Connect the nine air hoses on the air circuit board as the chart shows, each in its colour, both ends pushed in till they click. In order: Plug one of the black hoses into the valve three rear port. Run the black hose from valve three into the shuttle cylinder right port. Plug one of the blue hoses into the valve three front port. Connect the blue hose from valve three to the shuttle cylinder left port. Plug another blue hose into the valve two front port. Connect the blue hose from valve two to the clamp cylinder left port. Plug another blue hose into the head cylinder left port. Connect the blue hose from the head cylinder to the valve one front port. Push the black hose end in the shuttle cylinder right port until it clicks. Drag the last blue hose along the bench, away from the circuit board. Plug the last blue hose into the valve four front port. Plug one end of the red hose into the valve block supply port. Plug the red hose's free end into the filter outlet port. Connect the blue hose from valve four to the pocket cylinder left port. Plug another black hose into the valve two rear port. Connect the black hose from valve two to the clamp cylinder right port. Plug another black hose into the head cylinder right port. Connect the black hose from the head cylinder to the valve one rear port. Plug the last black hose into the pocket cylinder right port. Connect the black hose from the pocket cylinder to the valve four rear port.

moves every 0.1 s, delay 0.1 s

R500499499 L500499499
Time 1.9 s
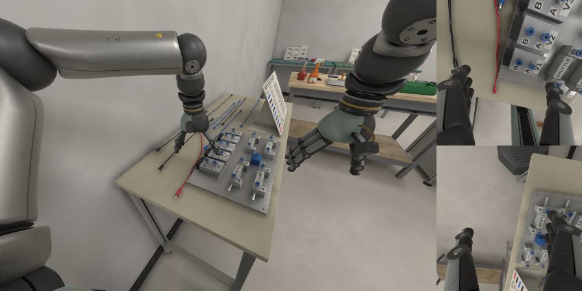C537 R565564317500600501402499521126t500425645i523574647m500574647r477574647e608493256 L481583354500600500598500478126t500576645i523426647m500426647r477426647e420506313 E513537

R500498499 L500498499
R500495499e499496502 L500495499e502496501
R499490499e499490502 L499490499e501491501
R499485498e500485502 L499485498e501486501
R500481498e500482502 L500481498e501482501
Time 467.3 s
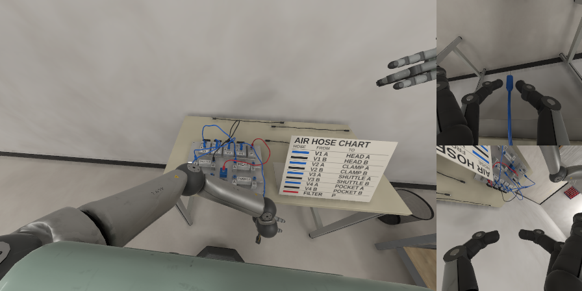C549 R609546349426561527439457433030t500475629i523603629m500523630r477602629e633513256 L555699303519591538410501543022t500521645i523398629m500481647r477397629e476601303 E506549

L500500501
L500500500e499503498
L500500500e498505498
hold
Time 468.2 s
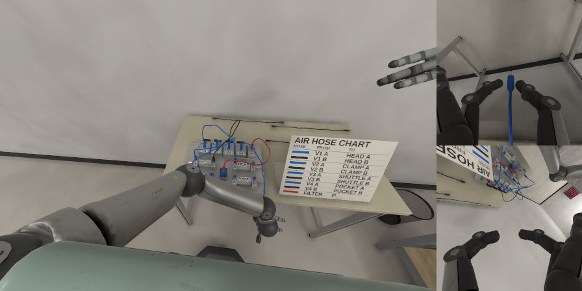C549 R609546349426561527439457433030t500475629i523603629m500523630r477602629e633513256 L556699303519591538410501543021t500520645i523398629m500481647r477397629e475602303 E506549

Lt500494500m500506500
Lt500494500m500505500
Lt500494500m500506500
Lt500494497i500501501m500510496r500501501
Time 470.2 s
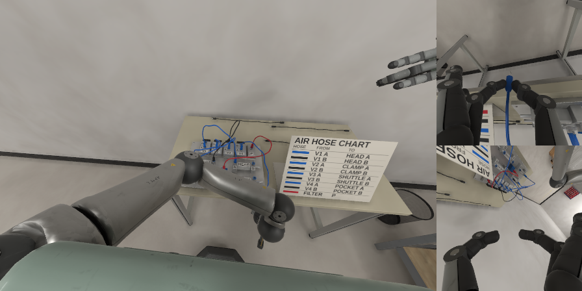C549 R609546349426561527439457433030t500475629i523603629m500523630r477602629e633513256 L550670296520590538410502543006t500512644i523415642m500488646r477417644e478589310 E506549

L484455499500497501500e516431512
L481453503501496500500e509430509
Re498498503 L479453506502495500500e504431504
L478453509502495500500e501429499
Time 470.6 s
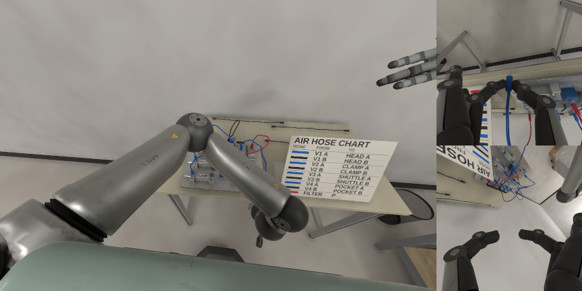C549 R609546349426561527439457433030t500475629i523603629m500523630r477602629e633513256 L543652296519590540408502540006t500512644i523415642m500489646r477417644e484560316 E506549

L479453510502494500500e496429495
L479455510501494500500e490429491
L478456512501495501500e484429487
L478460516501497501500e478434484
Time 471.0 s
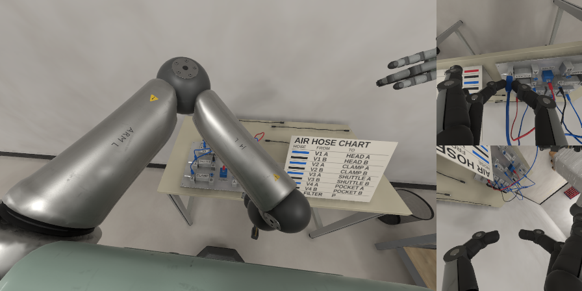C549 R609546349426561527439457433030t500475629i523603629m500523630r477602629e633513256 L534632301516589544405501533006t500512644i523415642m500489646r477417644e482529315 E506549

L479465519500498500500e469449489
L479468522e461467498
L479470524
L480472524
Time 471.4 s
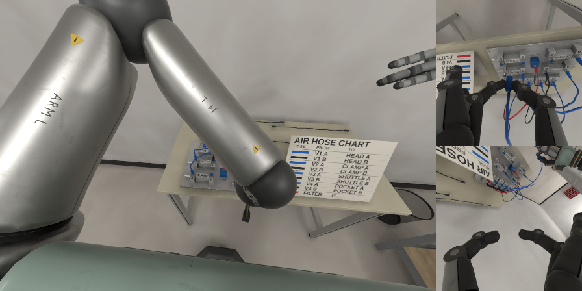C549 R609546349426561528439457433030t500475629i523603629m500523630r477602629e633513256 L525617309514588545404500529006t500512644i523415642m500489646r477417644e469507310 E506549

L482475521
L487481515
L492487509
L496494503
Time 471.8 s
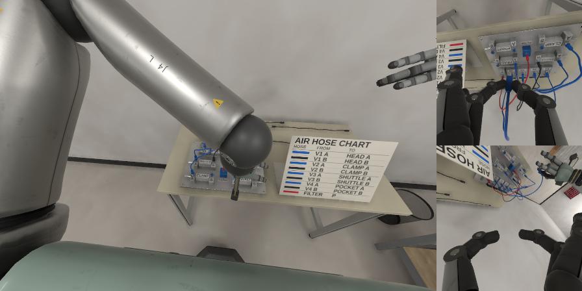C549 R609546349426561527439457433030t500475629i523603629m500523630r477602629e633513256 L518607318514589544404500530006t500512644i523415642m500489646r477417644e453501311 E506549

hold
hold
hold
hold
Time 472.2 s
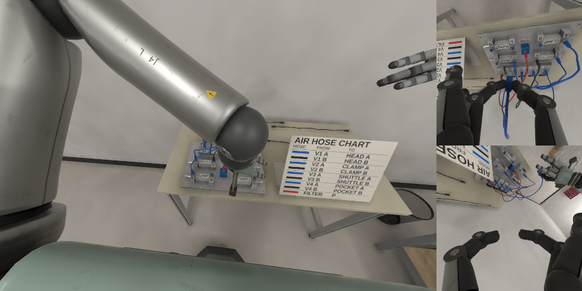C549 R609546349426561528439457433030t500475629i523603629m500523630r477602629e633513256 L517605319514588544404500530006t500512644i523415642m500489646r477417644e450501311 E506549

Lt500484493m500526486r500494496
L498500499
L497505501
L496513503
